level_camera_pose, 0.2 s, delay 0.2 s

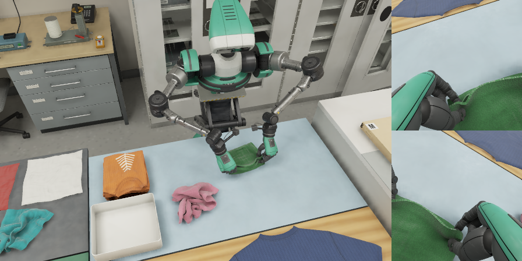R 166 1246 966, 18 93 33, 43 23 -88, 0, tips 16 38 123, 17 57 124, 7 45 63, -10 42 57, -22 41 52. L 310 1249 1025, -36 93 6, -44 -23 87, 0, tips 16 -37 124, 16 -57 124, 7 -45 63, -10 -43 56, -22 -42 51. Base. Camera 2077, 0 71 70, 100 1 0
R542811492518593533543523412000t500500500i500500500m500500500r500500500l500500500 L578812506464593506456477587000t500500500i500500500m500500500r500500500l500500500 B500500500

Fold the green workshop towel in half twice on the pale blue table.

R541811492515591539542530414000t500510497i501490497r500500499l500501499 L577811507461592511457471586000t501489496i502511496
